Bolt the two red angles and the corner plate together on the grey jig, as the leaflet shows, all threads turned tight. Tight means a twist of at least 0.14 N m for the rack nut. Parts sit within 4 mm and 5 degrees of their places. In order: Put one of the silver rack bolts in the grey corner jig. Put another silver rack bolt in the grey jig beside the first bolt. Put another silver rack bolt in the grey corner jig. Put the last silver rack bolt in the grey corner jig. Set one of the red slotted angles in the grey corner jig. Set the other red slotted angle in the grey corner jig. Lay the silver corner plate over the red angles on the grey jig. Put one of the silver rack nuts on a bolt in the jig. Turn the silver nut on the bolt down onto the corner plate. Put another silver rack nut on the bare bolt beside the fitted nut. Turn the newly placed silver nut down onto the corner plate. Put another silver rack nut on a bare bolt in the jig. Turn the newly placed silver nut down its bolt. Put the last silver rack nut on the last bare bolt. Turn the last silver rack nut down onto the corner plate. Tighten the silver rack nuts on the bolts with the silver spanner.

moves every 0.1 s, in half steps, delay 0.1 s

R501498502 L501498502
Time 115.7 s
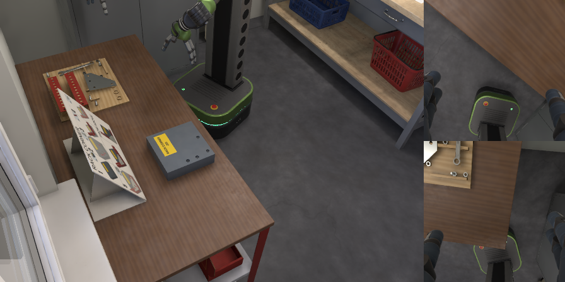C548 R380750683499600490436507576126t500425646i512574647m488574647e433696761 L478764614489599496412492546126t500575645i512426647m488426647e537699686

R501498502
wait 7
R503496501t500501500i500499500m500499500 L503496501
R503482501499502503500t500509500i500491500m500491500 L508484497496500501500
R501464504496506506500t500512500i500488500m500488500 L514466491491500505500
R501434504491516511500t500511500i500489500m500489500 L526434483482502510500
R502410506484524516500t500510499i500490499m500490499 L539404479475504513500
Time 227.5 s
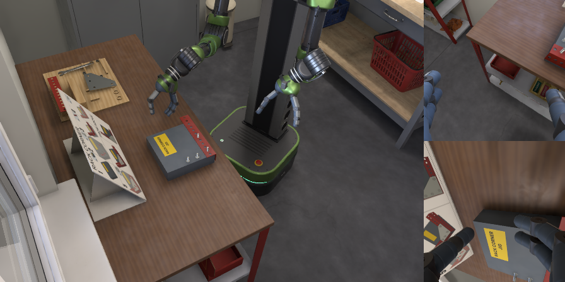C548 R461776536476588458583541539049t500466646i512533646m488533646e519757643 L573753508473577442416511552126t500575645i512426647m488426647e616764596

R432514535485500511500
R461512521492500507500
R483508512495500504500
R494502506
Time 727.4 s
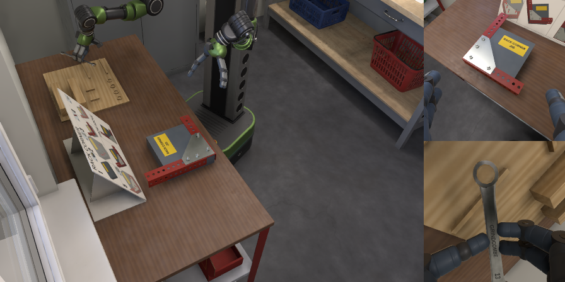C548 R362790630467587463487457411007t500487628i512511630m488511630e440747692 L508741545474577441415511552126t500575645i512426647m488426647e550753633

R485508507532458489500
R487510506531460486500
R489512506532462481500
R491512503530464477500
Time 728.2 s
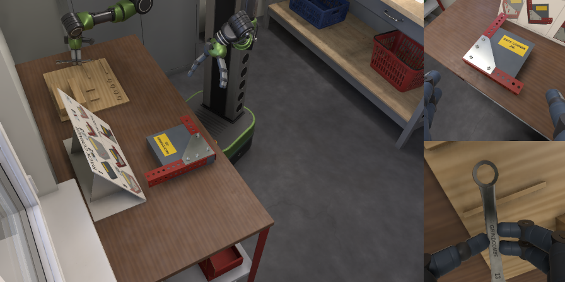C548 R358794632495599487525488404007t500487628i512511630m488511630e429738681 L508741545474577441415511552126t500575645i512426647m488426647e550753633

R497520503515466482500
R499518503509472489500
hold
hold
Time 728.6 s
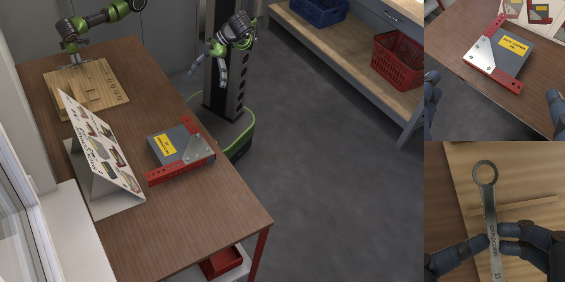C548 R358797632507600496540494409007t500487628i512511630m488511630e424733677 L508741545474577441415511552126t500575645i512426647m488426647e550753633

hold
R503498501500498500500
hold
hold
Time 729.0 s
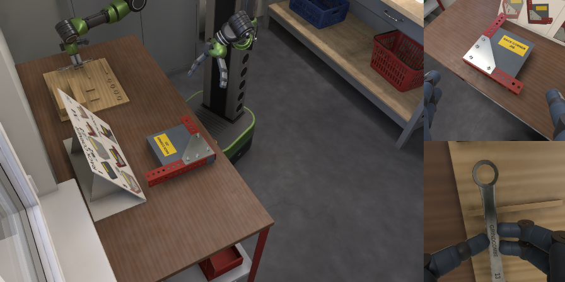C548 R358798632509600498545494411007t500487628i512511630m488511630e424733676 L508741545474577441415511552126t500575645i512426647m488426647e550753633

R501500502
R501504502
R500508500500502500500i500490494
R500512500
R502514499498502501500
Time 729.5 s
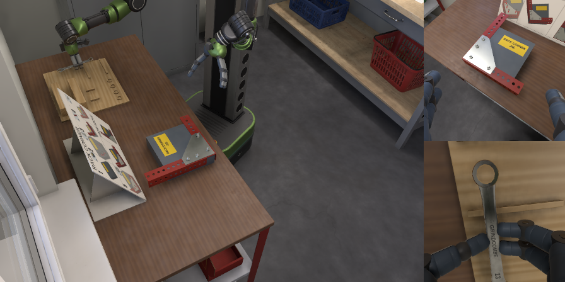C548 R358799632509600498545494411007t500487628i512511630m488511630e424733676 L508741545474577441415511552126t500575645i512426647m488426647e550753633

R502514499
R503514501
R503514501
R501512502
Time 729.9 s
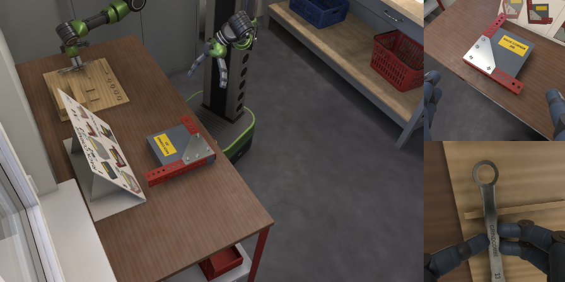C548 R358801632509600498544494411007t500487628i512511630m488511630e423732676 L508741545474577441415511552126t500575645i512426647m488426647e550753633

R501508502
hold
hold
hold
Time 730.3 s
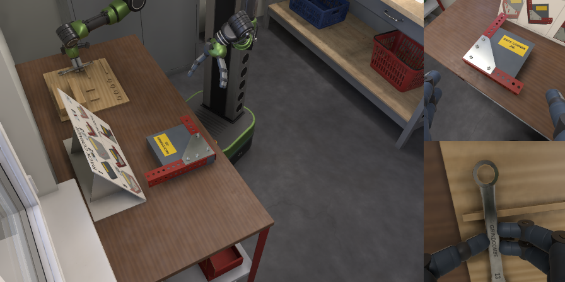C548 R358803632509600497544494411007t500487628i512511630m488511630e423732676 L508741545474577441415511552126t500575645i512426647m488426647e550753633

hold
hold
R503498501
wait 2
Rt500508496i500493497m500493496
R503498501t500503499i500498499m500498499
Rt500499500i500501500m500501500
Rt500498500i500502500m500502500
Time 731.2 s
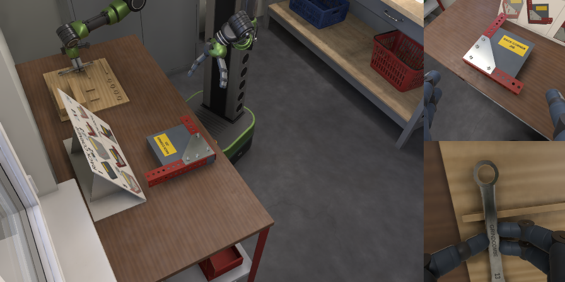C548 R358803632509600497544494411008t500486629i512511630m488512630e423732676 L508741545474577441415511552126t500575645i512426647m488426647e550753633

Rt500497499i500503499m500503499
Rt500496499i500505499m500505499
Rt500494500i500506500m500506500
Rt500497501m500505501
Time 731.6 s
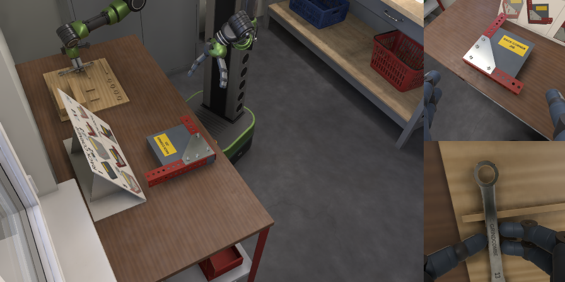C548 R358803631509600497544494411015t500483628i512515630m488515629e423732676 L508741545474577441415511552126t500575645i512426647m488426647e550753633

R501496502i500503501
R501484502t500500501
R501468502
R503442501496502506500
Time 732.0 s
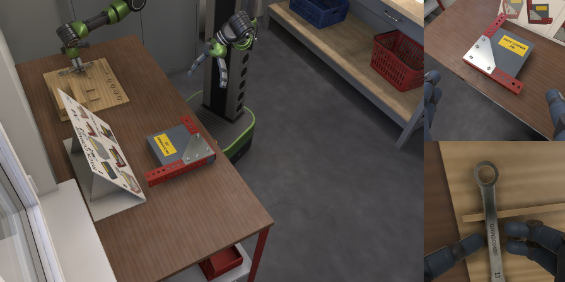C548 R358803631509600497544494411022t500479629i512519630m488519630e423732676 L508741545474577441415511552126t500575645i512426647m488426647e550753633

R503418501492502513500
R505402503485502526500
R508394506480500534500
R511396509476502542500
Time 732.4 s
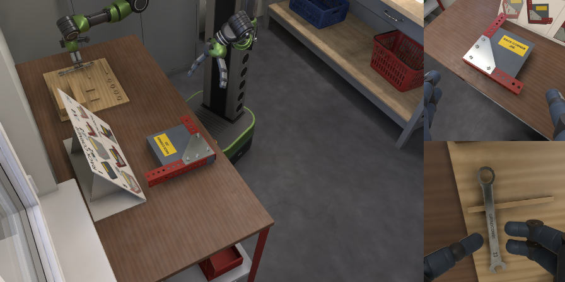C548 R358795631505600495544493410023t500479629i512519630m488520630e427736679 L508742545474577441415511552126t500575645i512426647m488426647e550753633

R516398511473502545500
R523406518473502547500
R533416525473502545500
R554442541473502545500
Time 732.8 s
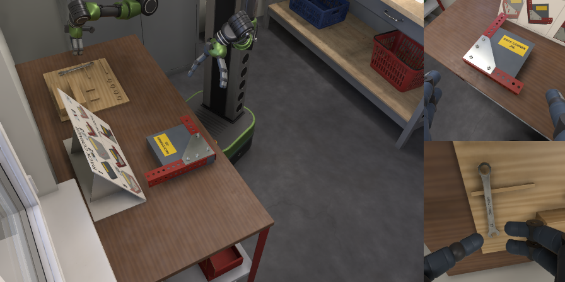C548 R359778632482596481545491411023t500479629i512519630m488520630e437744687 L508741545474577441415511552126t500575645i512426647m488426647e550753633

R571468555474502542500
R574488558478500537500
R562498549483500527500
R542500532489500516500
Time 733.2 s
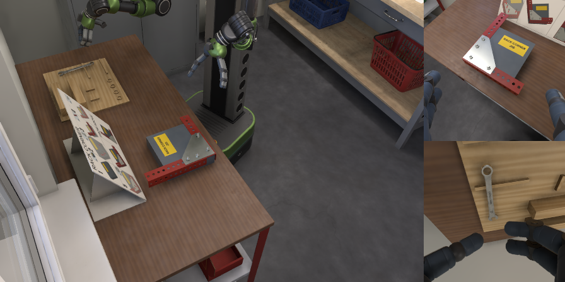C548 R367771639461587469546489412023t500479629i512519630m488520630e452751700 L508742545474577441415511552126t500575645i512426647m488426647e550753633

hold
hold
hold
hold
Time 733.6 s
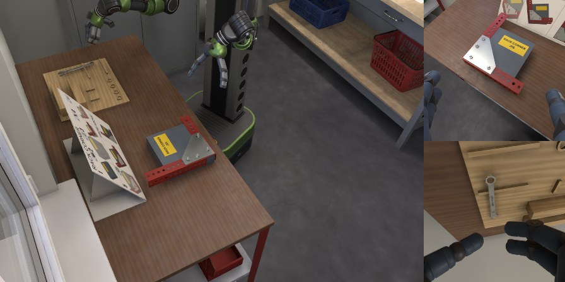C548 R372771642455582465547488413023t500479629i512519630m488520630e459753708 L508741545474577441415511552126t500575645i512426647m488426647e550753633

hold
hold
hold
hold
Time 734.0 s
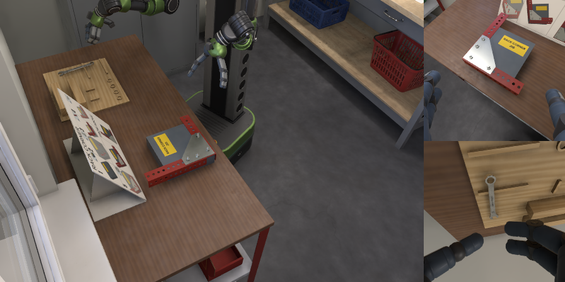C548 R372771642455582465547488413023t500479629i512519630m488520630e459753708 L508741545474577441415511552126t500575645i512426647m488426647e550753633

hold
hold
hold
hold
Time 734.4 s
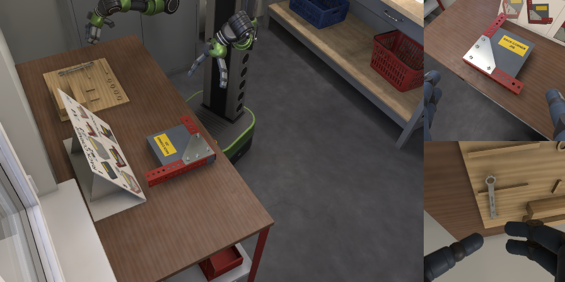C548 R372771642455582465547488413023t500479629i512519630m488520630e459753708 L508742545474577441415511552126t500575645i512426647m488426647e550753633

hold
hold
hold
hold
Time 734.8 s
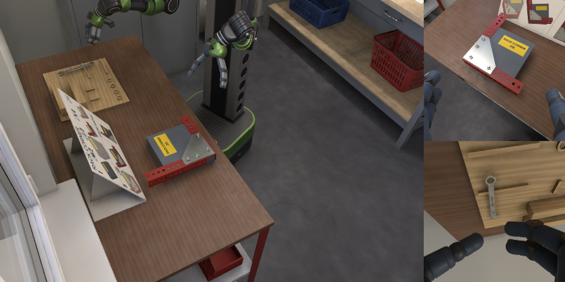C548 R372771642455582465547488413023t500479629i512519630m488520630e459753708 L508742545474577441415511552126t500575645i512426647m488426647e550753633

done
